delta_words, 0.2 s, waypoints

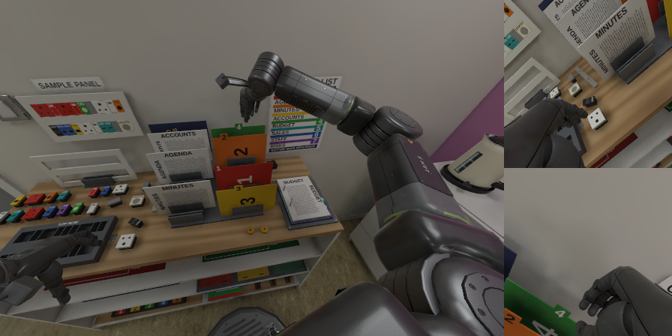R -22 270 576, -11 97 20, -19 -21 96, 13, tips 15 33 124, 21 61 125, 4 61 125, -12 61 122, -27 63 109. L -393 439 135, 0 100 0, 8 0 -100, 96, tips 15 12 123, 21 -106 124, 4 -106 125, -13 -107 122, -28 -104 102. Base. Camera 582, 0 67 74, 100 -1 0

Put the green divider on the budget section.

R left 25 down 4 away 9 tipaway 6 ccw 5 tipright 4 close 1t500500500i500499500m500499500r500500500l500500500 L right 0 tipaway 0 B500500500
